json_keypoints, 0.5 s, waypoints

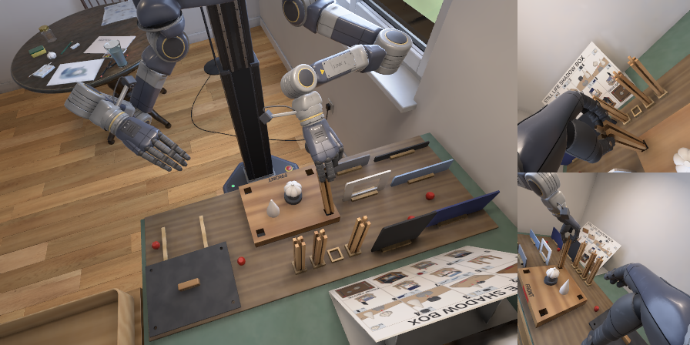R 410 -275 1156, 13 39 -91, 78 53 34, 96, tips 15 -12 123, 21 106 124, 4 106 125, -13 107 122, -28 104 102. L 556 82 1085, 14 14 -98, -99 2 -14, 17, tips 15 -30 124, 24 -63 125, 6 -63 125, -10 -43 55, -22 -42 50. Base. Camera 953 -127 1708, -59 7 -80, 27 95 -12
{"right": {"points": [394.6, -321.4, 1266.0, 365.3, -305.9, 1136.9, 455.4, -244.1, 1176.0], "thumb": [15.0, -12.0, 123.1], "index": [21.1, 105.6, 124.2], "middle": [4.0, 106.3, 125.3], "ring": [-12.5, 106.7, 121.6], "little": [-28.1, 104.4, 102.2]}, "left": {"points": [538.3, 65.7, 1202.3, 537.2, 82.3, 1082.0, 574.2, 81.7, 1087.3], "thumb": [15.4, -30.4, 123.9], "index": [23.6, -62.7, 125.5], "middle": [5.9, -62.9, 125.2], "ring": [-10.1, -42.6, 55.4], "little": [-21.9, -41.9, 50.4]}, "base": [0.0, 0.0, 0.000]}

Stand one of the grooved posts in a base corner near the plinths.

{"right": {"points": [394.5, -321.2, 1266.1, 365.2, -305.9, 1137.0, 455.2, -244.0, 1176.1]}, "left": {"points": [533.0, 62.9, 1195.2, 541.2, 79.6, 1076.1, 563.9, 79.2, 1079.8], "thumb": [18.2, -58.5, 112.3], "index": [21.3, -47.1, 120.0], "middle": [5.8, -48.0, 119.0], "ring": [-10.4, -42.5, 55.6], "little": [-21.5, -41.9, 50.3]}, "base": [-0.2, -0.2, 0.000]}
